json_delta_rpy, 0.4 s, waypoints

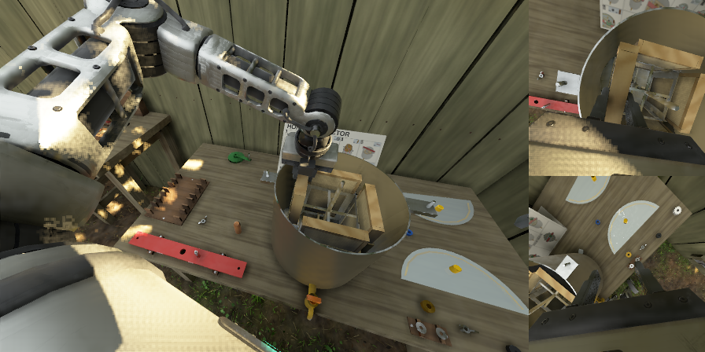R 433 -332 398, 23 -10 -97, -41 -91 0, 62. L 452 87 331, 26 6 -96, 18 -98 -1, 28. Base. Head 26 46. Camera 113 35 669, 62 31 -72, 44 -90 0

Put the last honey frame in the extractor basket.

{"right": {"position": {"x": -0.2, "y": 1.1, "z": 0.5}, "rotation": {"roll": -0.1, "pitch": -0.1, "yaw": -0.2}}, "left": {"position": {"x": -0.9, "y": 1.8, "z": -56.0}, "rotation": {"roll": 0.0, "pitch": -0.1, "yaw": 0.5}, "grip": 0.00}, "base": {"forward": -0.1, "left": 0.0, "turn_left": 0.0}}
